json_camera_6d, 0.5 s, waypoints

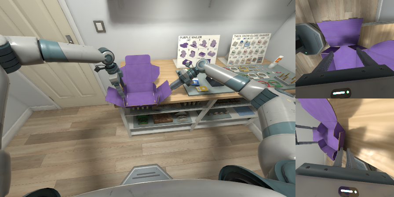R 155 -67 729, -72 51 47, 69 42 59, 15. L -174 -54 700, 16 63 76, -16 -75 65, 96. Base. Head -6 49. Camera 1390, 0 -66 -75
{"right": {"position": [0.155, -0.067, 0.729], "rotation": [-0.103, -0.750, 0.654, 0.688, 0.421, 0.591], "gripper": 0.015}, "left": {"position": [-0.174, -0.054, 0.700], "rotation": [-0.974, 0.224, 0.016, -0.161, -0.746, 0.646], "gripper": 0.096}, "base": [0.000, 0.000, 0.000], "head": [-0.098, 0.851]}

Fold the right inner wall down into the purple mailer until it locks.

{"right": {"position": [0.113, -0.078, 0.713], "rotation": [-0.102, -0.746, 0.658, 0.727, 0.396, 0.561], "gripper": 0.048}, "left": {"position": [-0.165, -0.032, 0.721], "rotation": [-0.982, 0.181, 0.053, -0.103, -0.750, 0.653], "gripper": 0.020}, "base": [0.000, 0.000, 0.000], "head": [-0.095, 0.850]}
